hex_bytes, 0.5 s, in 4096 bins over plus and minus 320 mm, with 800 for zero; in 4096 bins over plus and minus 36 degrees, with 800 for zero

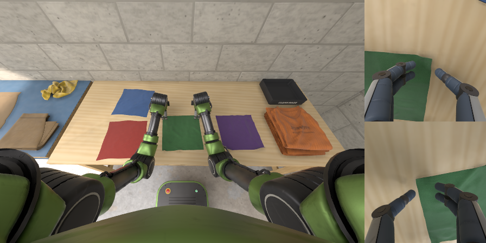R 104 727 516, 0 100 -4, -4 -4 -100, 39, tips 0 -28 146, 12 27 147, -12 27 147. L -125 728 511, 0 100 -4, -5 4 100, 39, tips 0 28 146, 12 -27 147, -12 -28 146. Base. Head 0 58. Camera 771, 0 85 53, 100 0 0

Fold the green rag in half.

7F87EC89A800800800B238008008008008008008008008007F980D897800800800B12800800800800800800800800800800800800800800
